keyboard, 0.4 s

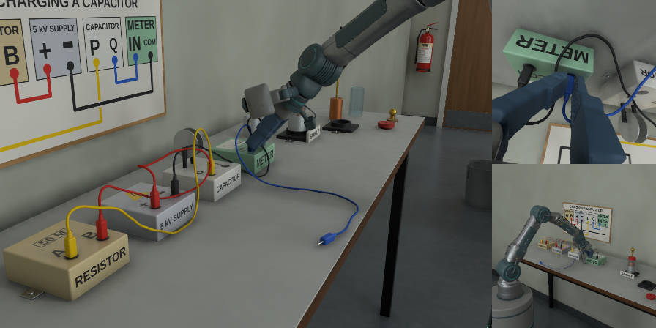R 21 314 1147, -58 78 23, -44 -6 -90, 11. Base. Camera 1237, 0 31 95, 100 -1 0

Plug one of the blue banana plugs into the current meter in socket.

> f3 z12
